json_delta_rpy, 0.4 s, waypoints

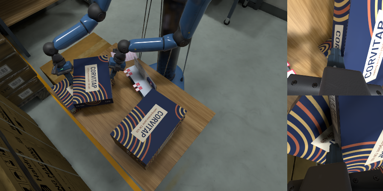R 605 -271 775, 9 38 -92, -76 62 18, 0. L 427 -102 769, 46 -18 -87, 58 -68 45, 0. Base. Camera 850 471 1694, -40 -31 -86, -59 80 -1

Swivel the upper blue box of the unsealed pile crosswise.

{"right": {"position": {"x": 4.9, "y": -1.9, "z": -4.4}, "rotation": {"roll": 0.7, "pitch": 0.6, "yaw": 1.2}}, "left": {"position": {"x": -6.4, "y": 3.6, "z": -0.7}, "rotation": {"roll": -0.9, "pitch": -0.6, "yaw": 0.3}}, "base": {"forward": 0.0, "left": -0.1, "turn_left": 0.0}}
